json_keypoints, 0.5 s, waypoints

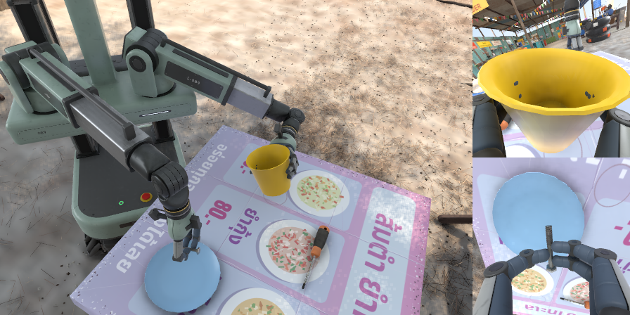R 642 156 535, 15 5 -99, -83 55 -9, 2, tips 0 -11 129, 12 8 130, -12 8 130. L 483 450 577, 75 -65 -12, -64 -67 -37, 103, tips 0 62 145, 12 -59 146, -12 -56 147. Camera 1063 130 1278, -67 24 -70, 31 95 2
{"right": {"points": [624.5, 149.4, 653.4, 651.2, 149.6, 535.9, 632.8, 161.6, 533.8], "thumb": [0.0, -10.9, 129.2], "index": [11.5, 8.3, 130.3], "middle": [-11.5, 8.3, 130.4]}, "left": {"points": [392.4, 527.5, 591.3, 443.4, 408.3, 554.5, 521.9, 491.0, 599.9], "thumb": [0.0, 62.5, 145.0], "index": [11.5, -58.9, 146.4], "middle": [-11.5, -55.9, 146.6]}}

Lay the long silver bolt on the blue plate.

{"right": {"points": [658.2, 117.7, 613.4, 674.0, 124.5, 494.2, 661.4, 139.9, 495.1], "thumb": [0.0, -7.1, 126.3], "index": [11.5, 4.3, 128.3], "middle": [-11.5, 4.3, 128.4]}, "left": {"points": [313.1, 576.8, 590.1, 372.9, 462.6, 563.8, 439.4, 547.3, 568.4], "thumb": [0.0, 52.8, 147.1], "index": [11.5, -49.0, 147.4], "middle": [-11.5, -48.1, 147.4]}}
